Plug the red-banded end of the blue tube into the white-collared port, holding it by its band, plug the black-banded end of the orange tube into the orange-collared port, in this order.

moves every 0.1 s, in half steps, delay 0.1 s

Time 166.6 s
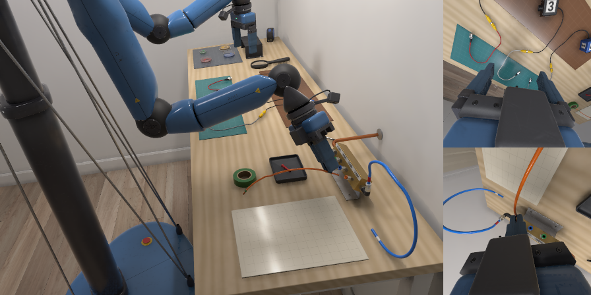C532 R546629419540581457460558571002e444597446 L505606583500600500549500413094e433573559

R502500502500500500500
hold
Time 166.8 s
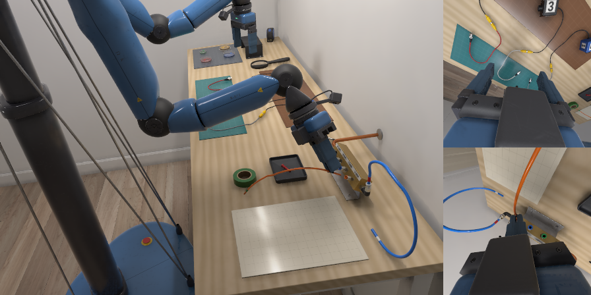C532 R547629420540581456461558571002e445597446 L505606583500600500549500413094e433573559

hold
hold
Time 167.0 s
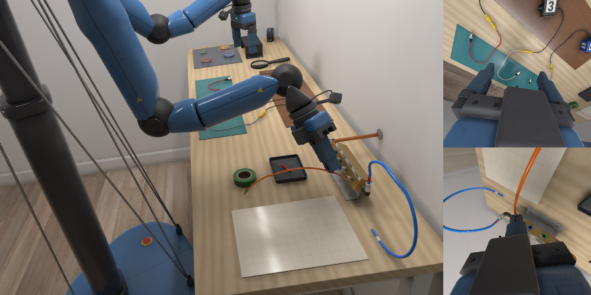C532 R547629420540581456460558571002e445597446 L505606583500600500549500413094e433573559

R506502497
R513506496500500502500
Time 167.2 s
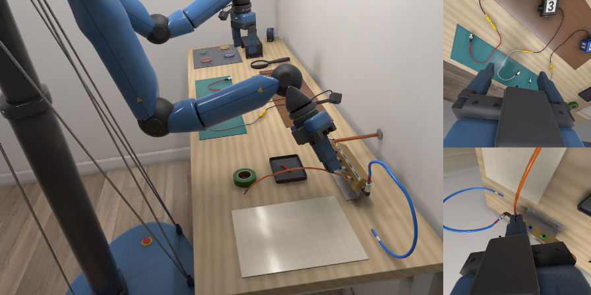C532 R548629419540581456460558571002e446597446 L505606583500600500549500413094e433573559

R514508498
R512508500
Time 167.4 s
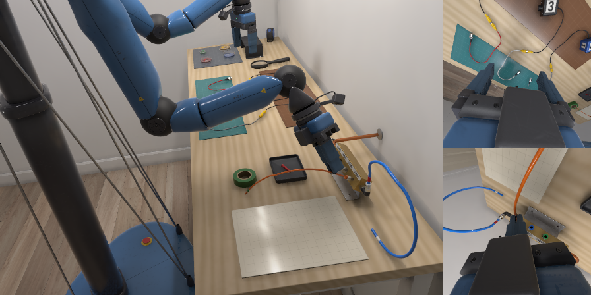C532 R549630419539581456460558571002e447596446 L505606583500600500549500413094e433573559

R511506502
R509504503
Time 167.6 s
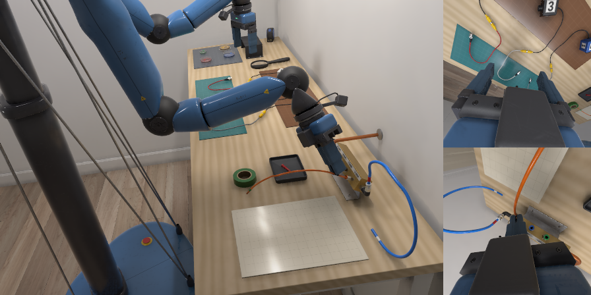C532 R550631419539581456460558571002e448596446 L505606583500600500549500413094e433573559

hold
hold
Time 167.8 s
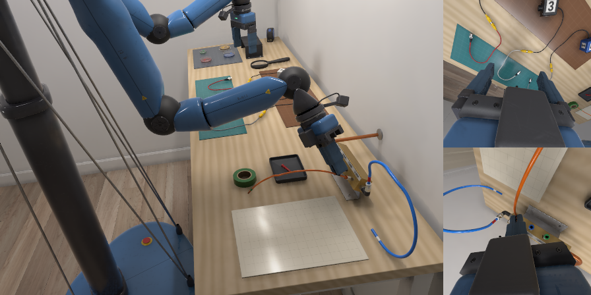C532 R551631419539581456460558571002e449596446 L505606583500600500549500413094e433573559

hold
R500500498
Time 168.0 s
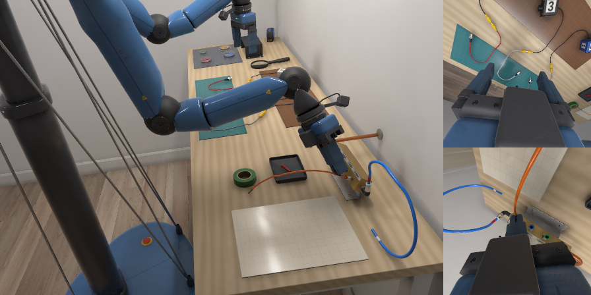C532 R551631419539581456460558571002e449596446 L505606583500600500549500413094e433573559

hold
hold
R504502499
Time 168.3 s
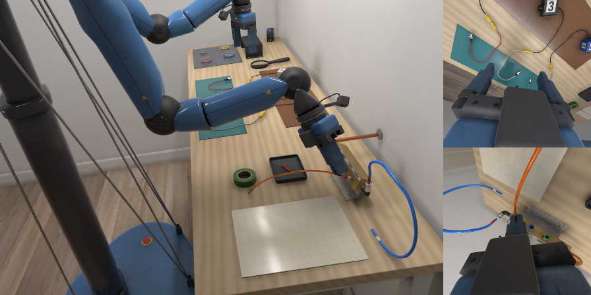C532 R551631419539581456460558571002e449596446 L505606583500600500550500413094e433573559

R510504500
R512506500
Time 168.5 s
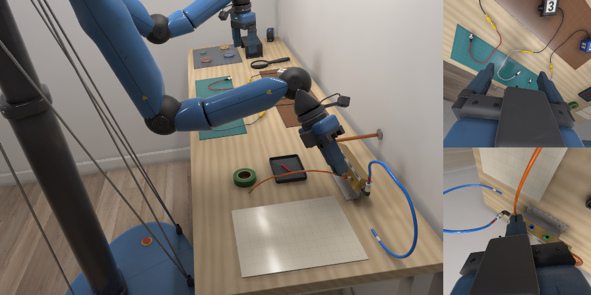C532 R552632419538581456460558571002e450596446 L505606583500600500549500413094e433573559

R516508501
R518510501
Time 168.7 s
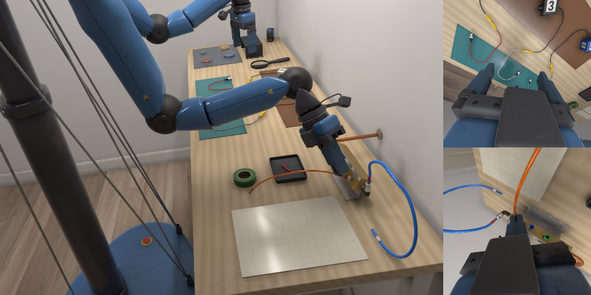C532 R552632419538581456460558571002e451595446 L505606583500600500549500413094e433573559

R516510499
R512508500
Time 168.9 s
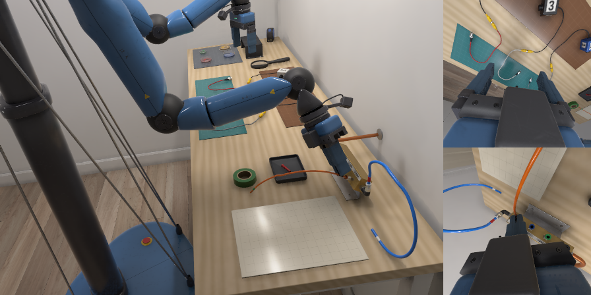C532 R553632420538581456460557571002e452595446 L505606583500600500549500413094e433573559

R514508500
R516510499
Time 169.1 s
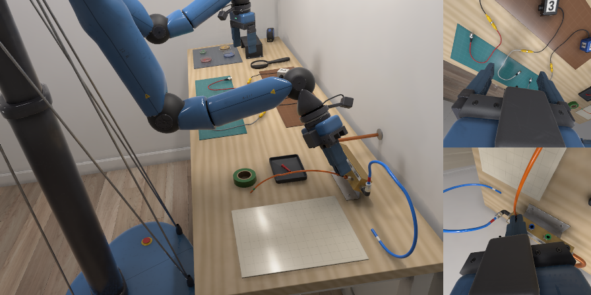C532 R553632420538581455460558571002e452595446 L505606583500600500549500413094e433573559

R518510499
hold
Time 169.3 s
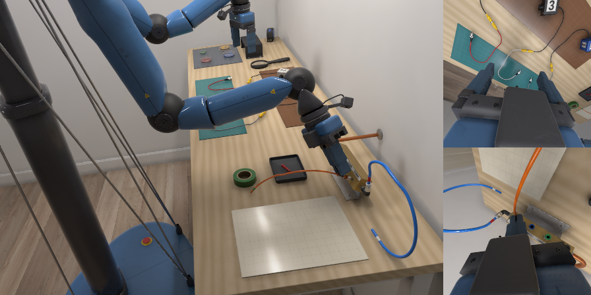C532 R553632420538581455460558571002e453595446 L504606583500600500549500413094e433573559

hold
R512508500
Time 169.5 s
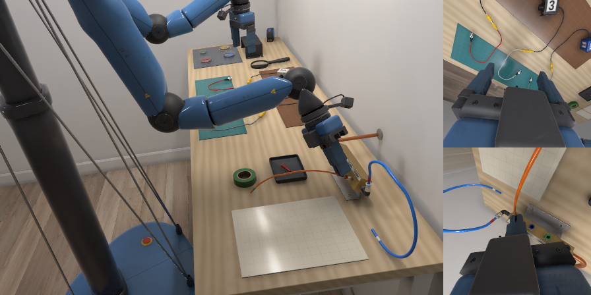C532 R553632420537581455460558571002e453595446 L505606583500600500549500413094e433573559

R506504499
R500500498
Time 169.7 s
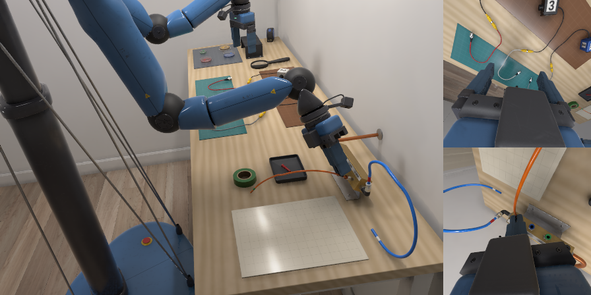C532 R553632420538581455460558571002e452595446 L505606583500600500550500413094e433573559

R496498499
R496496499
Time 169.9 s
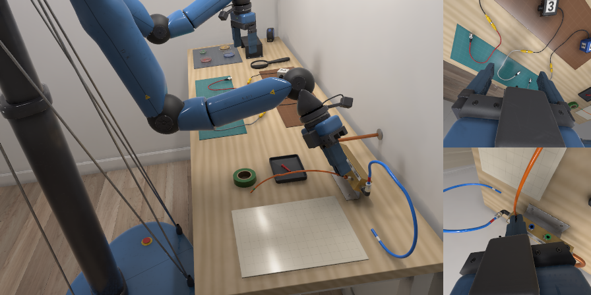C532 R553632420538581456460558571002e451595446 L506606583500600500550500413094e433573559

hold
hold
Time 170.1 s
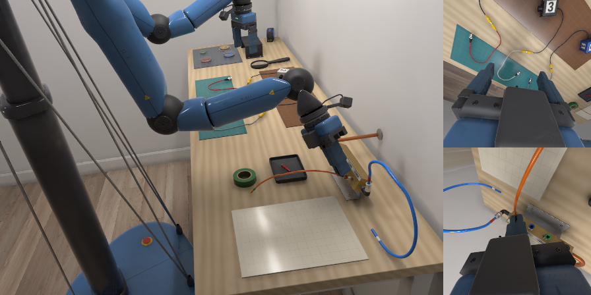C532 R553632420539581457460558571002e451596446 L506606583500600500550500413094e433573559

R498498498
R500500500500500500512
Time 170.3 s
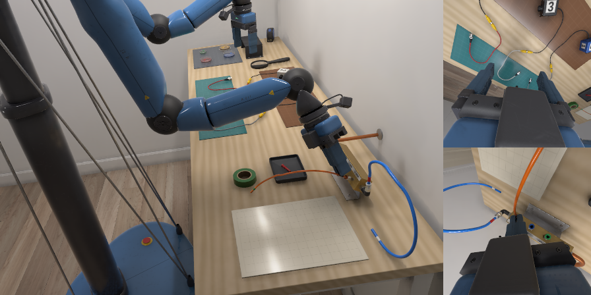C532 R553632420539581457460558571002e451596446 L506606583500600500550500413094e433573559

hold
R500500498
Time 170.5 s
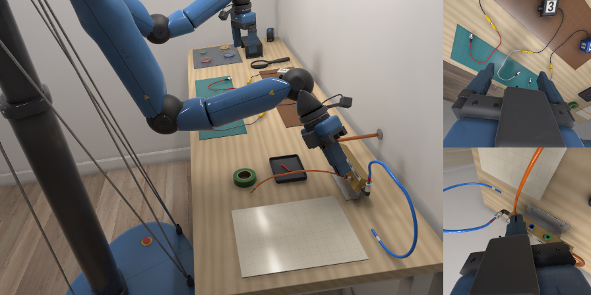C532 R553632420539581457460558571002e451595446 L505606583500600500549500413094e433573559

hold
hold
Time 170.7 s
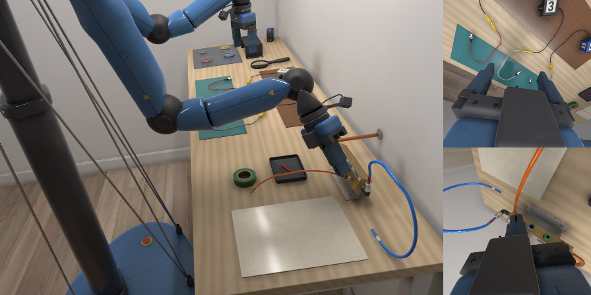C532 R553632420539581457460558571005e451595446 L505606583500600500549500413094e433573559

hold
R500496502
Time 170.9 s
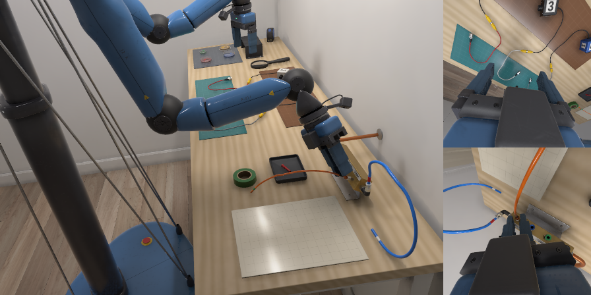C532 R553632419539581457460558571014e451595446 L505606583500600500549500413094e433573559

R495488507
R490476512
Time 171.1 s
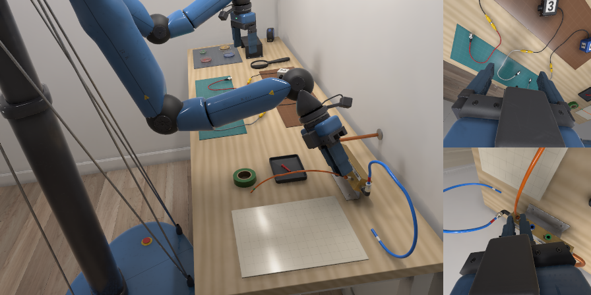C532 R553631420539581457460558571014e451596446 L505606583500600500549500413094e433573559

R481456521
R476434528
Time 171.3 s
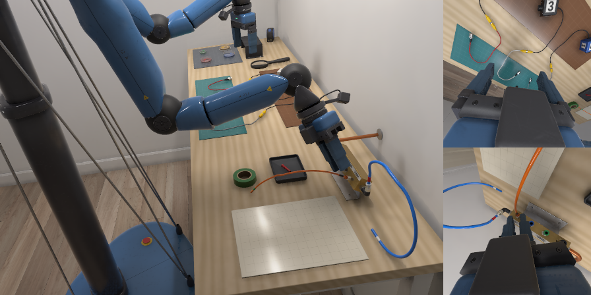C532 R551627422539581457460558571014e450596446 L505606583500600500549500413094e433573559

R472426529
R472430527
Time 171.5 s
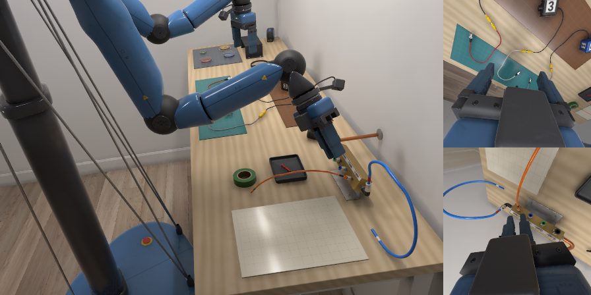C532 R549620425539581457460558571014e449596447 L505606583500600500549500413094e433573559

R479448522
R488468512
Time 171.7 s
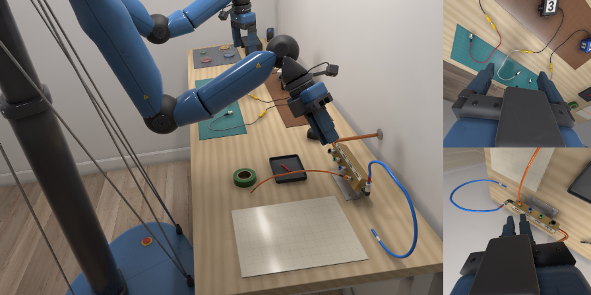C532 R545612428540581457460558571014e449596448 L505606583500600500549500413094e433573559

R495484505
hold
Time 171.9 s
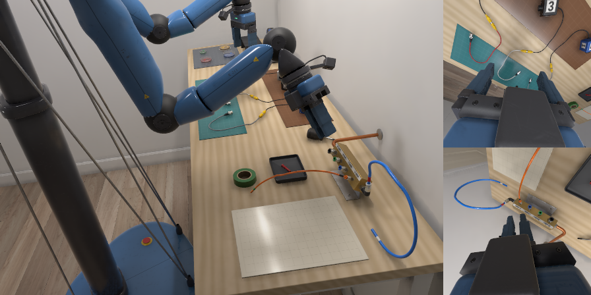C532 R545610429539581457460558571014e449596448 L505606583500600500549500413094e433573559

hold
R500500500
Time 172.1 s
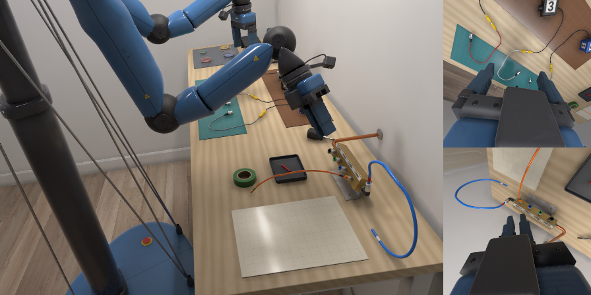C532 R545610429539581457460558571014e449596448 L505606583500600500549500413094e433573559

hold
hold
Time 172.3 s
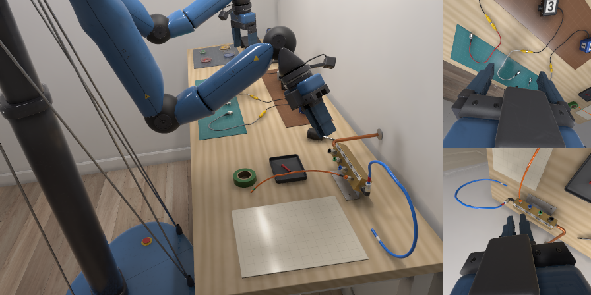C532 R545610429539581457460558571014e449596448 L505606583500600500549500413094e433573559

hold
hold
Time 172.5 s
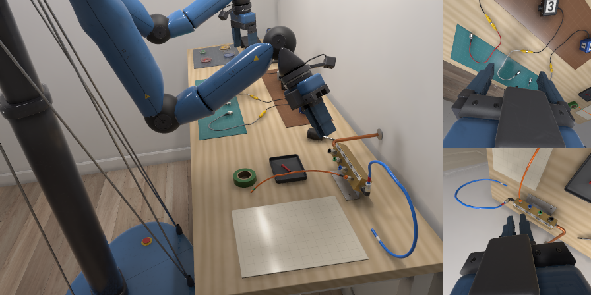C532 R545610429539581457460558571014e449596448 L505606583500600500549500413094e433573559

hold
hold
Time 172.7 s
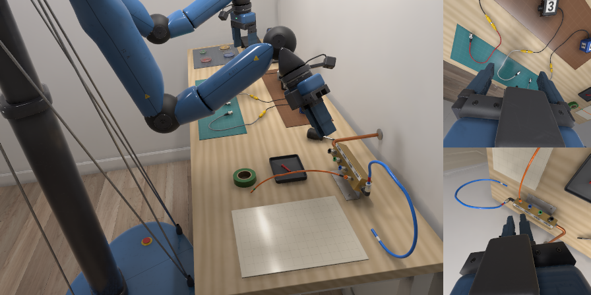C532 R545610429539581457460558571014e449596448 L505606583500600500549500413094e433573559

done
